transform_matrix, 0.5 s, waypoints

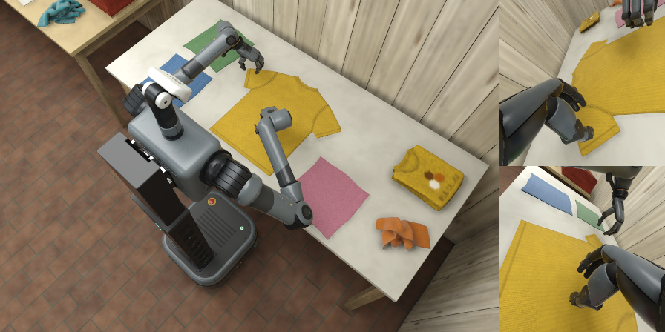R 432 -57 899, 1 0 -100, 52 85 1, 41, tips 17 17 124, 26 76 125, 6 74 125, -15 76 121. L 615 205 899, 0 0 -100, -49 87 0, 42, tips 17 -17 124, 26 -76 125, 6 -76 125, -15 -76 121. Base. Camera -203 -606 2230, 30 32 -90, 67 -74 -4
right matrix: -0.853 0.522 0.006 0.432 0.522 0.853 0.004 -0.057 -0.003 0.007 -1.000 0.899; gripper: 0.041; thumb: 0.017 0.017 0.124; index: 0.026 0.076 0.125; middle: 0.006 0.074 0.125; ring: -0.015 0.076 0.121
left matrix: -0.870 -0.493 -0.004 0.615 -0.493 0.870 0.001 0.205 0.003 0.003 -1.000 0.899; gripper: 0.042; thumb: 0.017 -0.017 0.124; index: 0.026 -0.076 0.125; middle: 0.006 -0.076 0.125; ring: -0.015 -0.076 0.121
base: 0.000 0.000 0.000

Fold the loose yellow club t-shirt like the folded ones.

right matrix: -0.952 0.305 0.003 0.404 0.305 0.952 0.009 0.032 0.000 0.010 -1.000 0.890; gripper: 0.030; thumb: 0.016 0.022 0.124; index: 0.026 0.070 0.125; middle: 0.006 0.071 0.124; ring: -0.015 0.071 0.121
left matrix: -0.954 -0.299 -0.003 0.636 -0.299 0.954 0.000 0.228 0.003 0.001 -1.000 0.883; gripper: 0.022; thumb: 0.017 -0.031 0.122; index: 0.025 -0.064 0.124; middle: 0.006 -0.067 0.124; ring: -0.015 -0.071 0.121
